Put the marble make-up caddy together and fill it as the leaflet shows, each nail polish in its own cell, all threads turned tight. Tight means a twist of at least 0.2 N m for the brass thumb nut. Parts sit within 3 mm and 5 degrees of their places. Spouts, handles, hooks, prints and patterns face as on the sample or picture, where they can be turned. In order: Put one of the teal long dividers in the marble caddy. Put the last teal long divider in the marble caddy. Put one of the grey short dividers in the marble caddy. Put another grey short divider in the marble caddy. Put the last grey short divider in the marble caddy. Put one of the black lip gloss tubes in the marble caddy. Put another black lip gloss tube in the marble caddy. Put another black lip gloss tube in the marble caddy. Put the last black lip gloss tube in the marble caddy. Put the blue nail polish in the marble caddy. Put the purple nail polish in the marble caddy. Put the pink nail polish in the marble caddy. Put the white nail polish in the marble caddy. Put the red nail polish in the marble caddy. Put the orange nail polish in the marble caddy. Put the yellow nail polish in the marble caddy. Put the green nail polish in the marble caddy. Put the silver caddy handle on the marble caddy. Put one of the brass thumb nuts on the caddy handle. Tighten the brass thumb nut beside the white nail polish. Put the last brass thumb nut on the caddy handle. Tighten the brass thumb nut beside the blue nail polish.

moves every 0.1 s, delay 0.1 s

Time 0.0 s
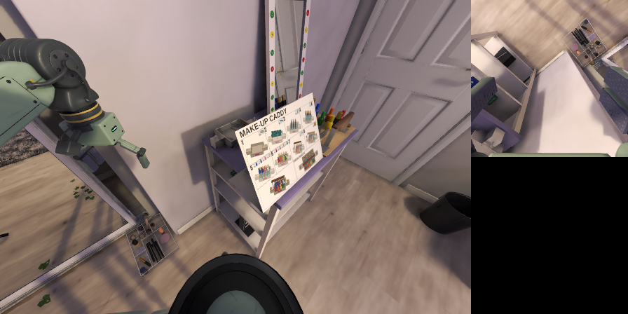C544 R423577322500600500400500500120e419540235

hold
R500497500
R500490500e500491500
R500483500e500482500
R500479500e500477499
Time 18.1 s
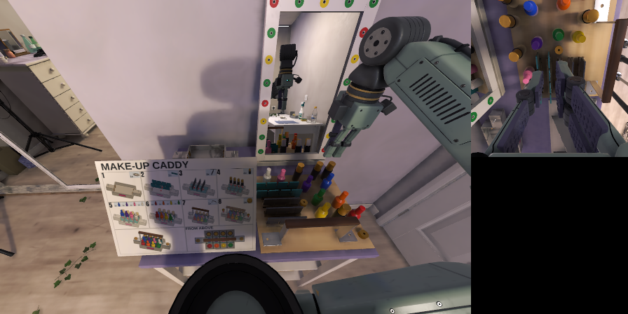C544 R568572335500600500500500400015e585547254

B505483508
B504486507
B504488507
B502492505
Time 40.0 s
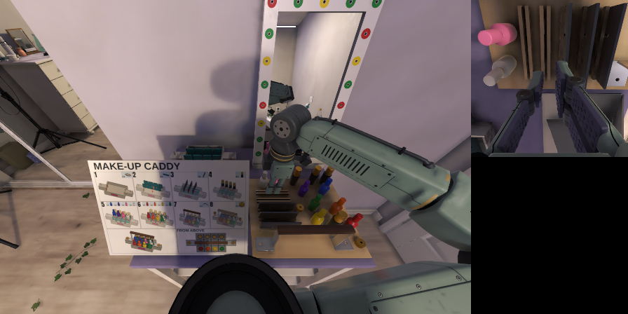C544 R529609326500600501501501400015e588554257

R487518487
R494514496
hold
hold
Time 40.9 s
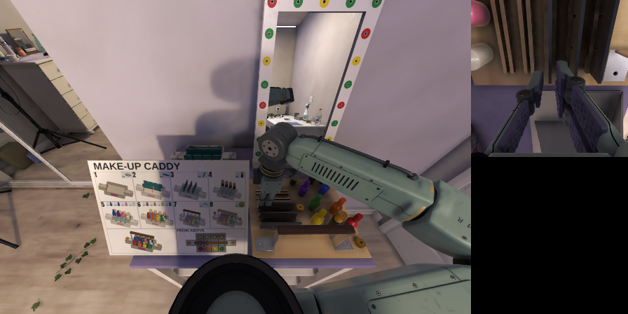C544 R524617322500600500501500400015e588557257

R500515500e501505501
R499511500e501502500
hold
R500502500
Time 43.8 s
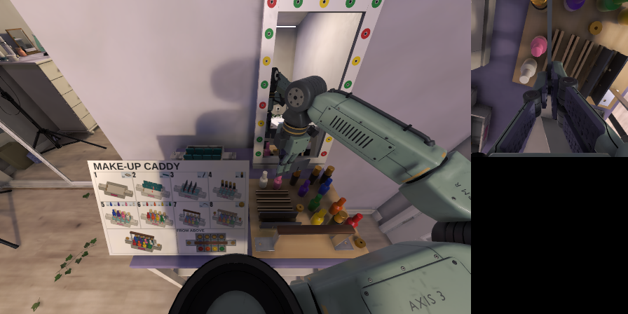C544 R539597342499600500536500407003e586555267

R457502513500480500500e489499535
R448502509500481500500e486498537
R443501507501481500500e483496538
R443501506501482500500e480497539
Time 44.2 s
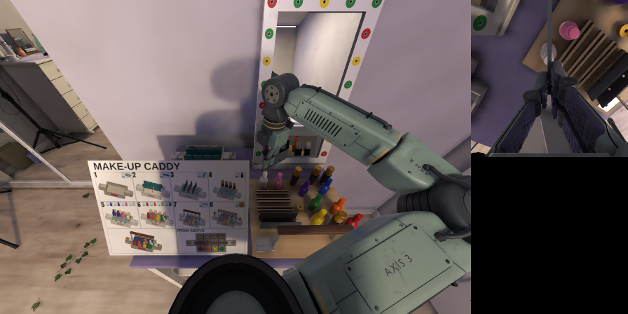C544 R524598348500600499560500420003e582555281

R443501506500482501500e477497540
R444502506500482501500e475499540
R443501507500481501500e471497540
R444501506500482500500e468498539
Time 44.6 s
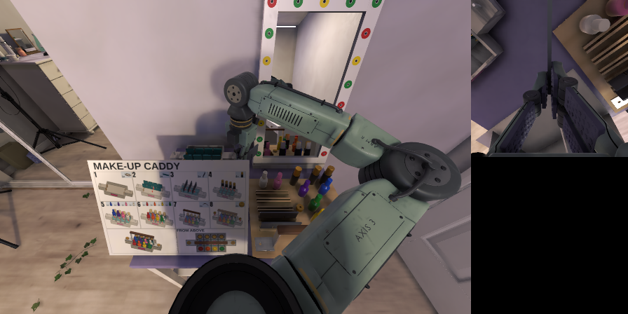C544 R501598350500600500579500438003e572553297

R443501506500481500500e465498538
R444501507501481501500e462498536
R447501510501481501500e462500533
R452501515501482501500e461503531
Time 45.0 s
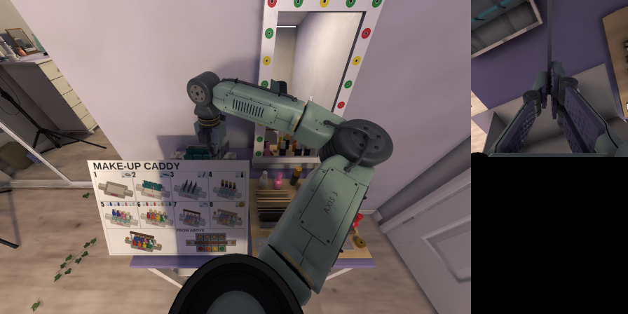C544 R478599353501600500592499462003e558552313

R464502528500481501500e464505526
R478503539500481501500
R490509542501484500500
R497517538501488500500
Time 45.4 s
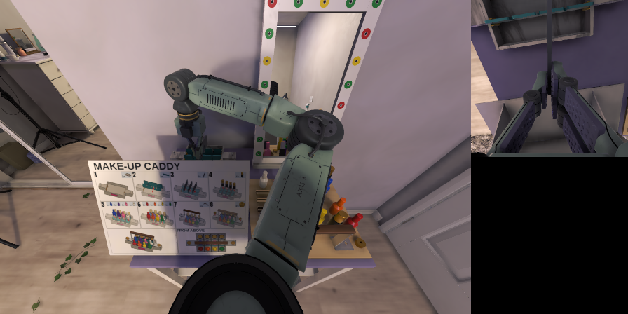C544 R463599363500600499599500487003e543554324

R500519523501493500500
R501517511e500508502
R501509502e503501499
R502503500501500500500
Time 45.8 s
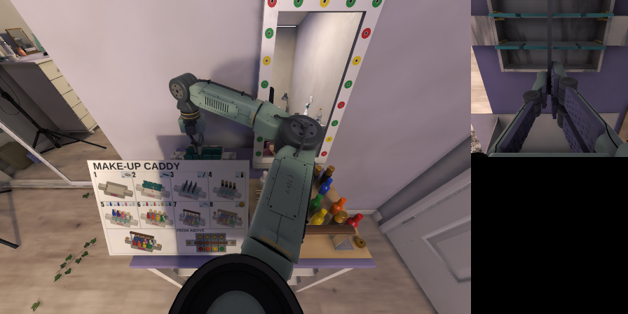C544 R461606373500600499600500499003e538559328

R501500500
hold
hold
R500503500
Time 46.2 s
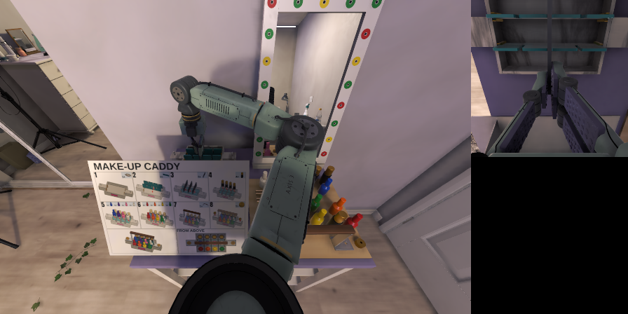C544 R461607373500600500600500499003e539559327

R501507499500500499500
R501511499
R500512500
R500515500
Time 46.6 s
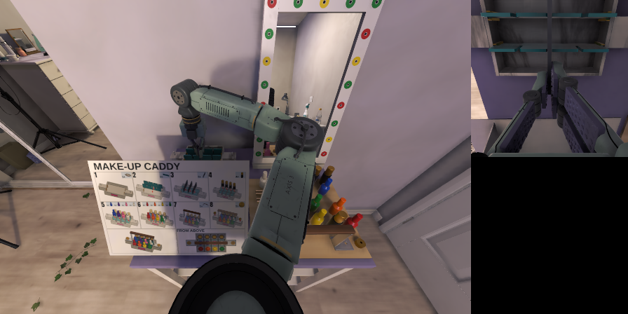C544 R462610373501600500600499499003e539560328

R500518500
R500520500
R500519500e502507500
R500515500
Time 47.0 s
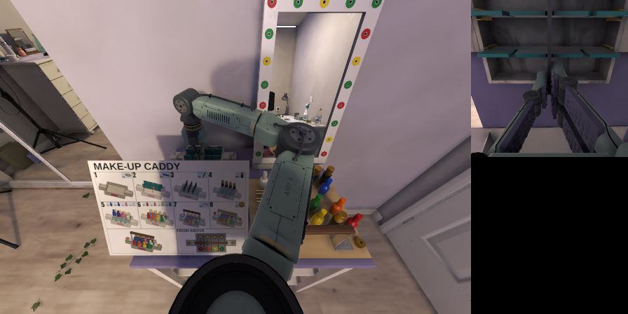C544 R462618373501600500600499499003e539564328

R501511500
R500506500
hold
hold
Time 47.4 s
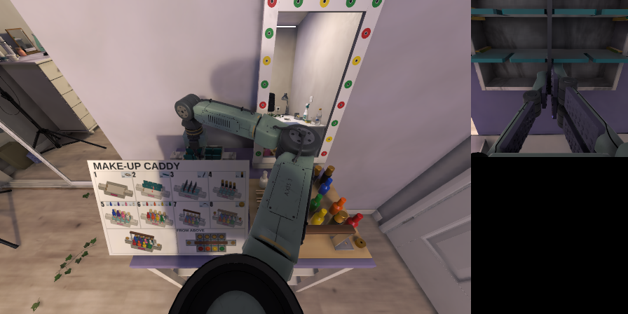C544 R462621373501600500600499499003e540566328

hold
R500500500500500500510
R500500500500500500509
hold
hold
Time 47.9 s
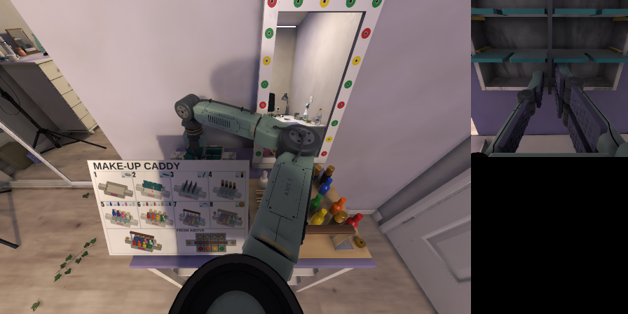C544 R462621373501600500600499499015e540566328

R500497500
R500490500
R505480498500502500500
R514470493500506500500e512484491
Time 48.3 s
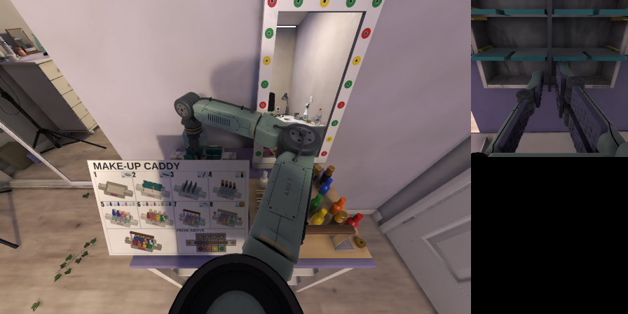C544 R462619373501600500600499499015e540565328

R526472487500512500500e521481485
R535484482500517500500
R541497479499520500500
R543502478499520500500e539499471
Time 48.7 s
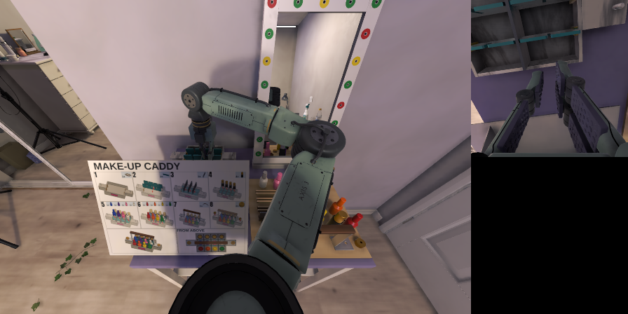C544 R473610367501600501598499481015e548559323

R543503477499520500500e537499469
R543503477500521500500e535499467
R543503476499521500500e534501465
R542503476499520500500e532501463
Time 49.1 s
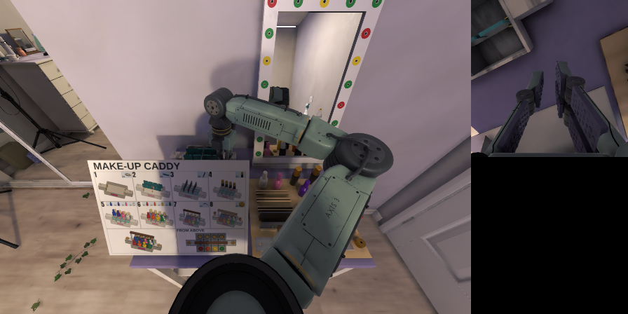C544 R491611358500600501588500453015e564559310

R542503474499520500500e530500460
R540503473500521500500e528498457
R539502472500521500500
R538502472499520500500
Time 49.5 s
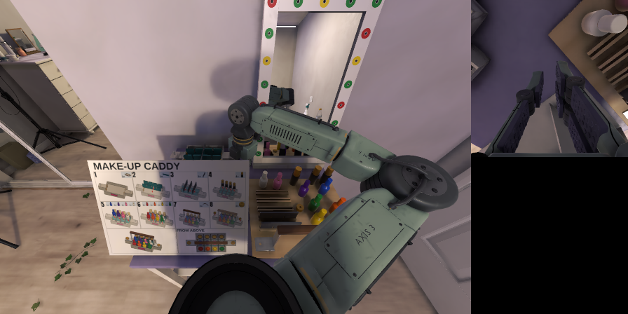C544 R508612347500600501571500429015e577559293

R538503471499520500500
R537503470499520499500e518500451
R537503468499521499500e515498448
R536502468499520500500e512500447
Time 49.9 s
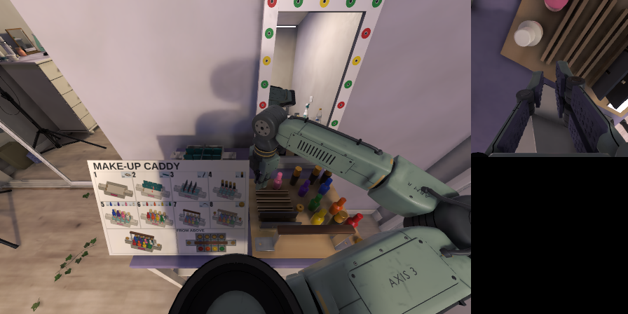C544 R523613335500600500548500412015e586560274

R536503468500520500500e509503445
R536503467500520500500e505504445
R534503468499520500500e502504447
R533502470499519500500e499504450
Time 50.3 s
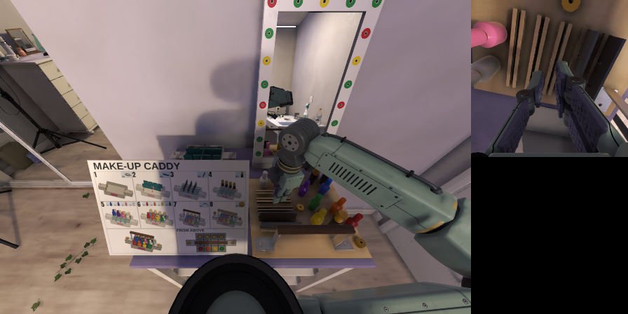C544 R538614322500600501521501402015e590561251

R527502476499515500500e497503460
R518501483499510500500
R510501491499506499500
R504500496
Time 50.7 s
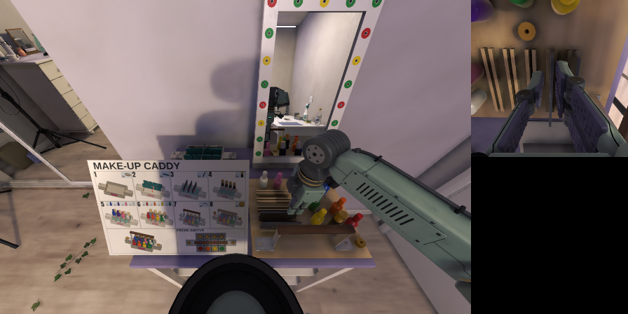C544 R548615313499600500502500400015e589563234

hold
R500500500500500500500
hold
R500502500
R500505500
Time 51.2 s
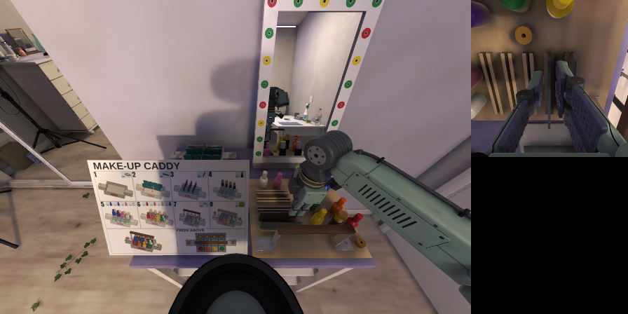C544 R548615313500600500500500400015e589563232

R500510500
R500515500
R500516501
R500513500
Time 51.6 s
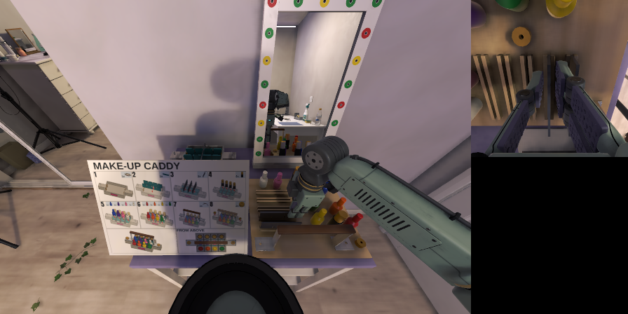C544 R548619313500600500500500400015e589565233

R500508500
hold
hold
hold
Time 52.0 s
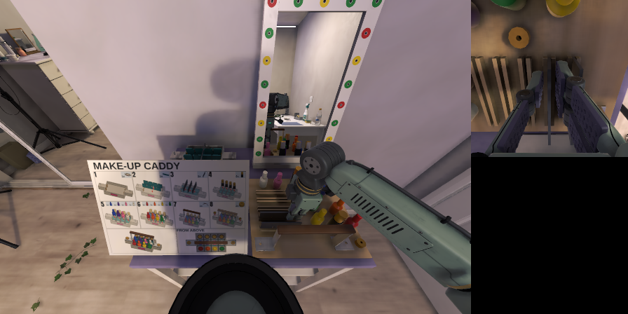C544 R548622313500600500500500400015e589567233

R500500500501500500485
hold
hold
hold
hold
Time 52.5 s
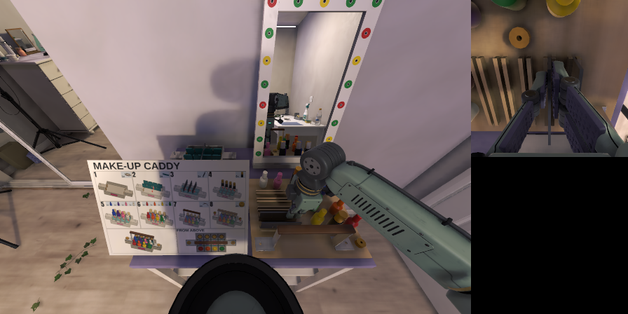C544 R548622313500600501500501400004e589567232

hold
hold
hold
R500496500
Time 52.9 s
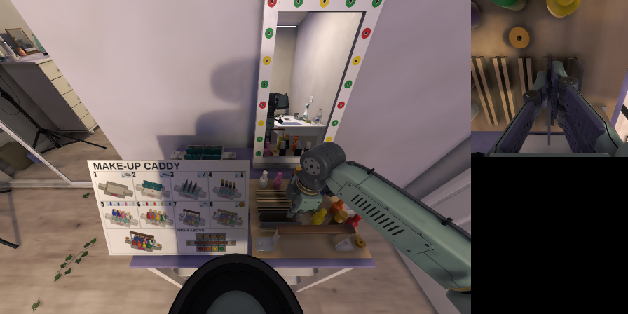C544 R548622313500600501500501400003e589567232

R500490500499500500500e499490502
R499483501
R498476502499501500500
R490475509500506500500
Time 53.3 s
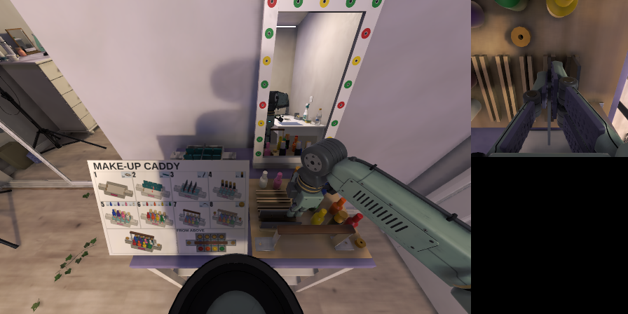C544 R548619313500600500500500400003e589564233

R478480521500512500500
R467487531500517500500e499475547
R463493535500520500500e495474554
R462496535500520500500e492477553
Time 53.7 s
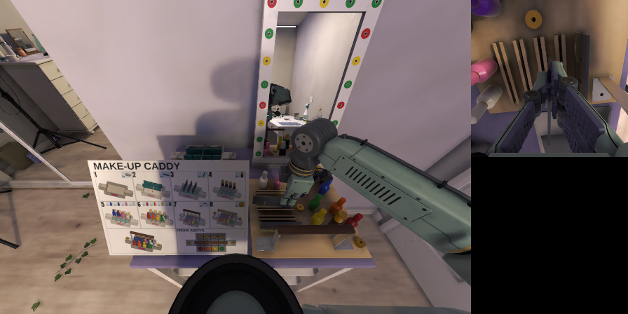C544 R540611320500600499486499401003e589557245

R461497536501520501500e488480554
R462497535501520501500e486486552
R460496535501521500500e486499556
R459496533500521500500e484502554
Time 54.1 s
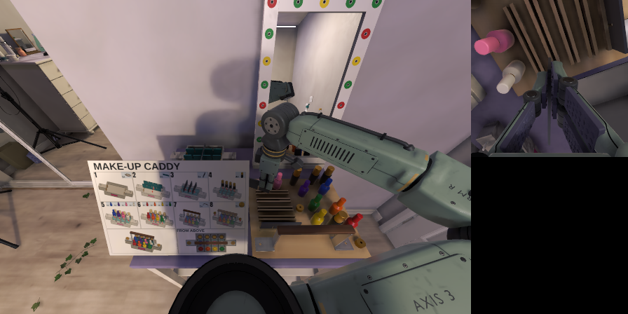C544 R525609334500600499459499409003e584548267

R458496532500520500500e479495550
R458496529501520500500e477497547
R456496528501521500500e476505547
R455497527501521501500e473502544
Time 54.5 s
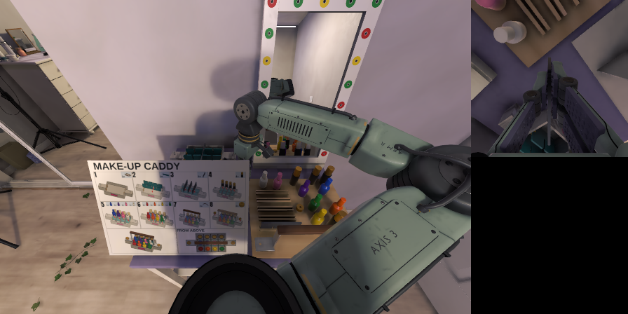C544 R508607347500600499435499424003e576547288

R456497526500520500500e469493539
R454496524501520500500e467498539
R454496522501520500500e467507538
R453497521501520501500e465504534
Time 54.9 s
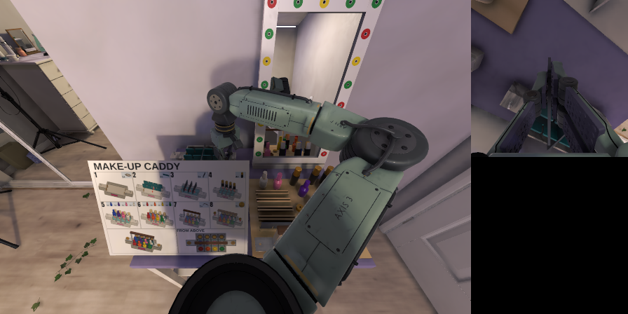C544 R489606358500600499416500446003e563547306

R453496520500520500500
R453496520501520500500
R453496520501520500500
R454497520501520500500e458494521
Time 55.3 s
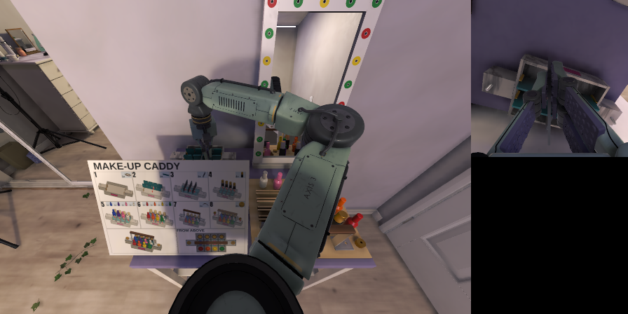C544 R470604366500600499404500472003e547547319

R458498518501518500500e460495517
R468502513501514501500e470498512
R482509508501508501500
R493510504
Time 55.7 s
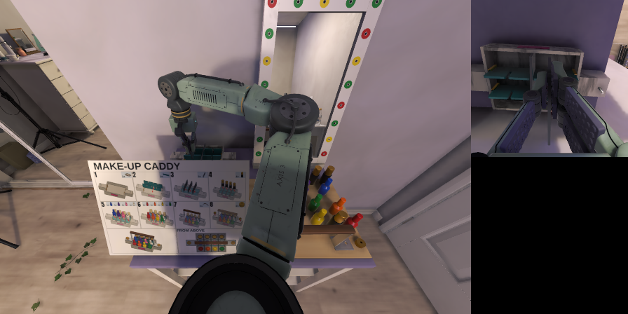C544 R453604373500600499400500497003e530546327

R498506501500501500500
hold
hold
R501500500
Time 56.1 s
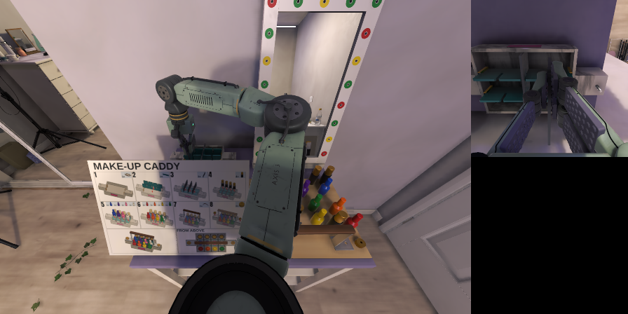C544 R450607374500600500400500501003e528547328

hold
R500501500
R500504500
R500507500501500500500
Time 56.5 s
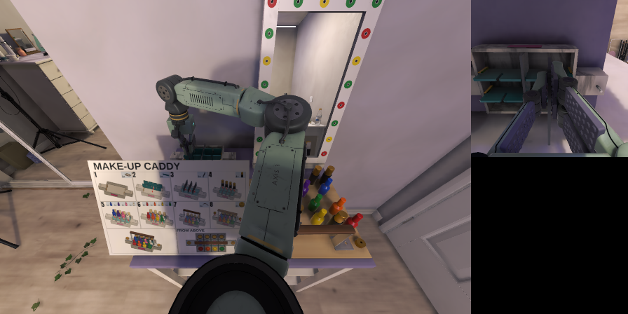C544 R451607374500600499400500501003e528547328

R500510500
R500512500
R500515500
R500518500
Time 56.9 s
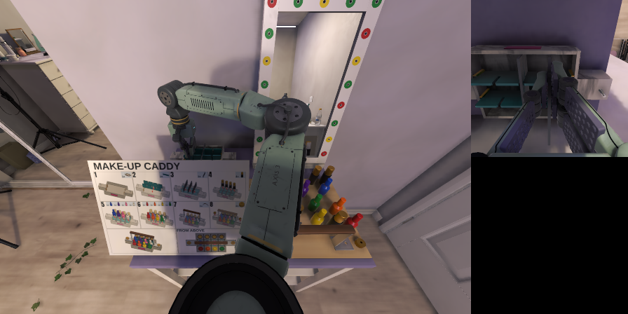C544 R451611374500600500400500501003e529549328

R500520500e500506502
R500519500
R500515500
R500511500
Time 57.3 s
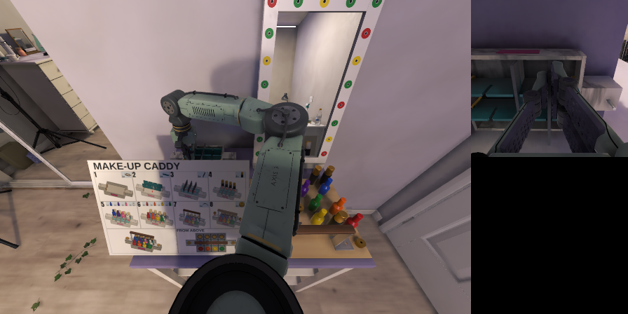C544 R451619374500600500400500501003e529552329

R500506500
hold
hold
R500501500500500500510
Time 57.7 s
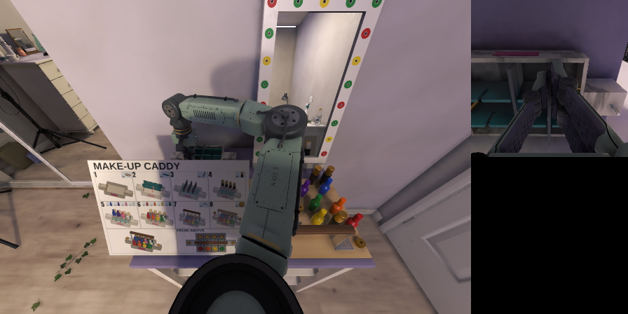C544 R451621374500600500400500501003e529553330

R500501500500500500509
hold
hold
R500496500
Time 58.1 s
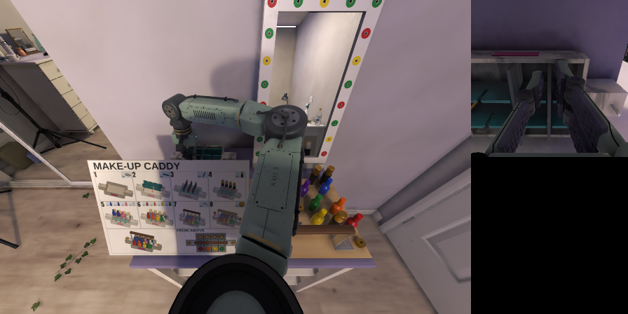C544 R451621374500600500400500501015e529553330

R500490500
R506483498500498500500
R516478493500493500500
R529481486500488500500e527488485
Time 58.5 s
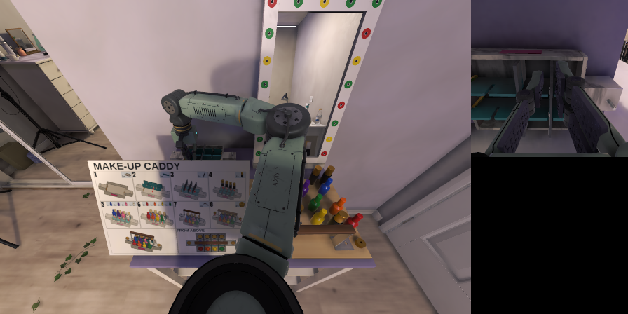C544 R452617373500600500400500498015e530552329

R539489481500484500500e538492479
R546497478499482500500e544499476
R548500477499481500500e544501473
R549500477499480500500
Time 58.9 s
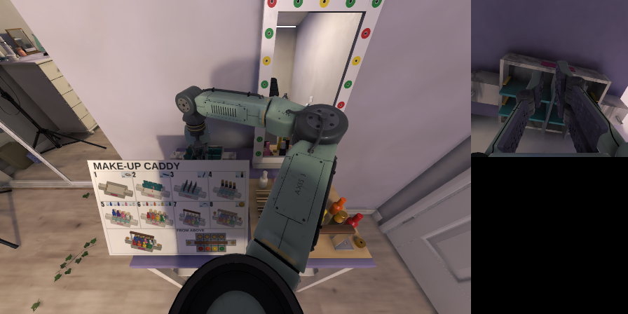C544 R468612366500600501403500476015e544549321

R549500477499480500500
R547500478499481500500
R548500477500480499500e537506464
R547499477500480499500e534505462
